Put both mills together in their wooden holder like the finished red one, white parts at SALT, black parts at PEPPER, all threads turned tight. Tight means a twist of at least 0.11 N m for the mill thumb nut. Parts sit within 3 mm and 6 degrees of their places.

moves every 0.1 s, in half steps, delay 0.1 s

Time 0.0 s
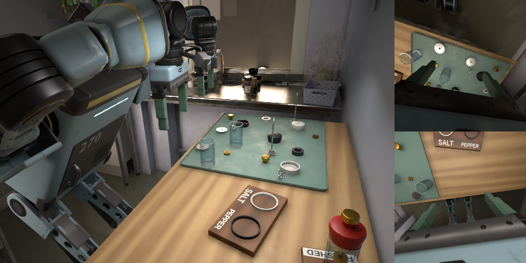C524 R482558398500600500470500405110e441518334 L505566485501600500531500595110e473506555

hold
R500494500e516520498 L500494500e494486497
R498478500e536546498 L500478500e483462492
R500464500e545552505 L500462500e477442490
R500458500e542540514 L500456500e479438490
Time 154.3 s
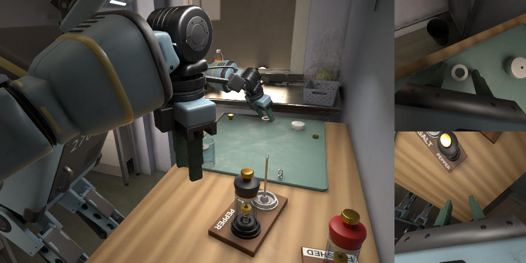C524 R492562346500600500549500413039e437530297 L571609521544586525549500413058e481559548

hold
hold
hold
hold
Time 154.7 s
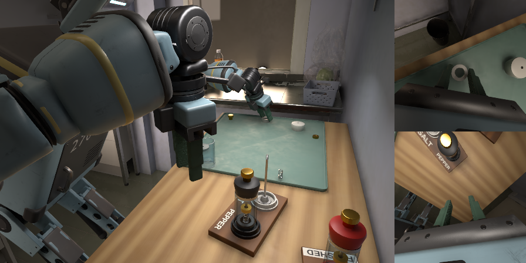C524 R492562346500600500549500413039e437530297 L571609521544586525549500413037e481559548

hold
L500492500500500500496
L500480500
L500464500
L500450500
L499446490
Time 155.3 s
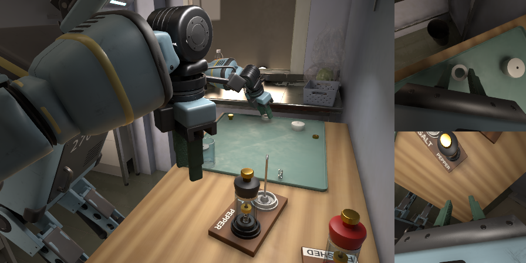C524 R492562346500600500549500413039e437530297 L571605521544586525549500413036e481557548

L493454475500504500500
L488460447500512500500
L481462418500518500500
L475466396500524500500
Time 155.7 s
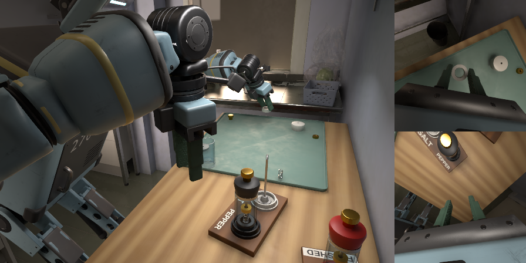C524 R492562346500600500549500413039e437530297 L570595515545586523546499411036e482555548

L472468386500526500500e525490471
L471470382500526500500e530486465
L471474380500526500500
L471476380500526500500
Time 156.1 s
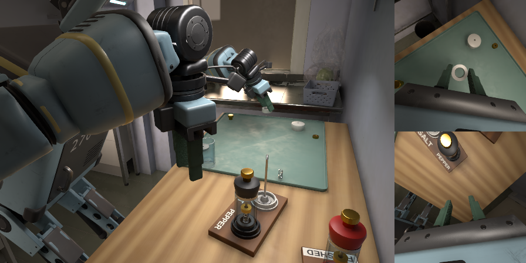C524 R492562346500600500549500413039e437530297 L564587492549586514529500404036e487552542

L471472380500526500500
L471474380500526502500
L471476380500526500500e533488436
L471476380498528500500e531484432
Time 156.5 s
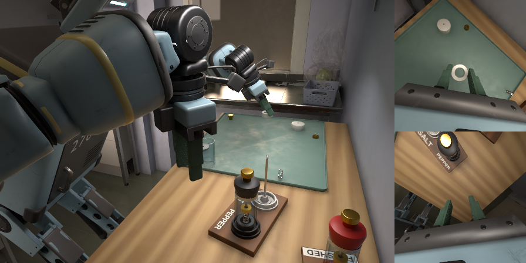C524 R492562346500600500549500413039e437530297 L558582466550586505510500400036e495552530

L469474381498528500500e529486431
L469474381500526500500e528486421
L469474381500526500500e523484419
L469474381500526500500
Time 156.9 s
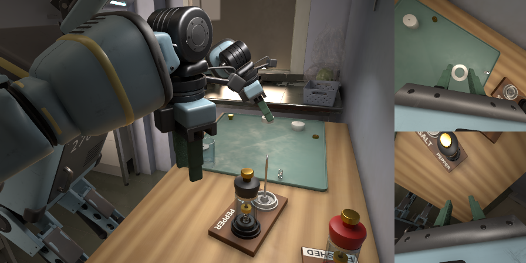C524 R492562346500600500549500413039e437530297 L552577440550586495490500401036e502548514

L469476383500526500500
L469474381498528500500
L469474381498528500500
L469476383500526498500
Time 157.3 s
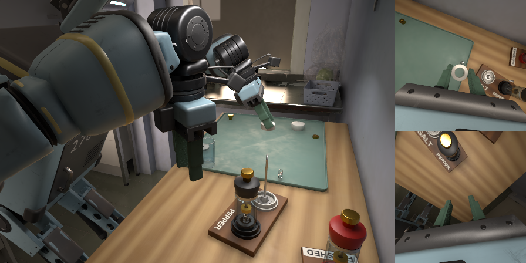C524 R492562346500600500549500413039e437530297 L545571414548586485470500405036e505545495

L469480385500526498500
L473484396498524500500
L477492414498518500500
L484500441500512500500
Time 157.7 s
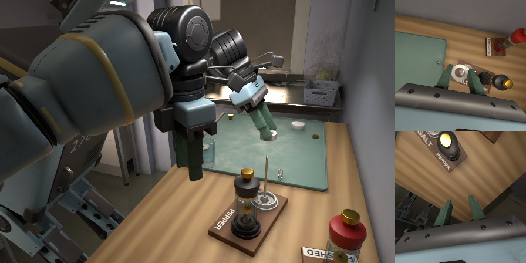C524 R492562346500600500549500413039e437530297 L539567389544586476453500412036e504541476

L490506465500508500500
L496506484
hold
L500502500
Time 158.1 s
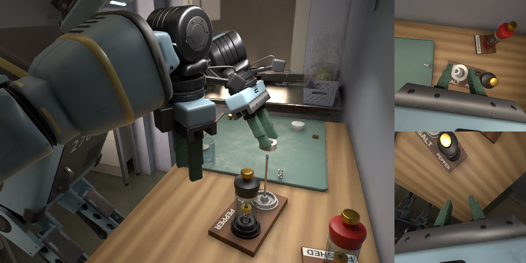C524 R492562346500600500549500413039e437530297 L536567380543586473447500415036e502541469

hold
hold
L500514500
L500530500
L502554500
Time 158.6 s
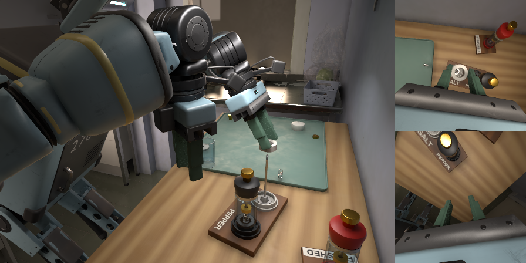C524 R492562346500600500549500413039e437530297 L536569380543586473447500415036e503542469

L502574500
L500590500
L500594500500502498500
L500586500
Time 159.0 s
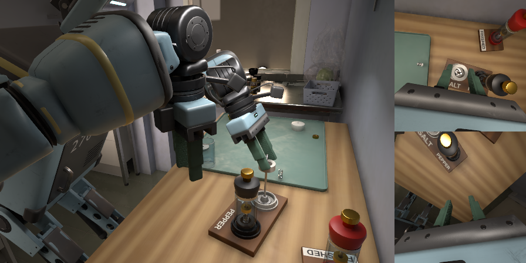C524 R492562346500600500549500413039e437530297 L537584380543586474447500415036e503550470

L500572500
L500552500
L500536500
L500524500
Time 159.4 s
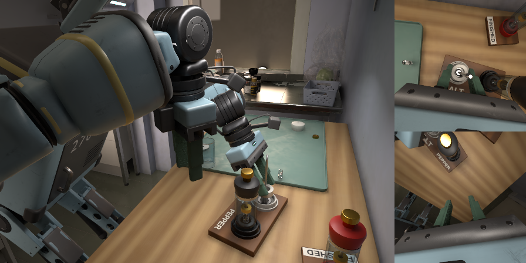C524 R492562346500600500549500413039e437530297 L537599380543586473446501416036e503559471

L498520502
hold
L500504500
hold
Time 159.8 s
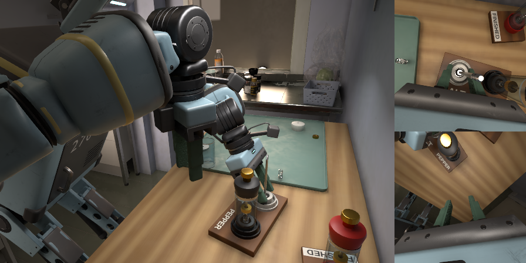C524 R492562346500600500549500413039e437530297 L537604380543586473446500416036e502561472

hold
L500500500500500500517
hold
hold
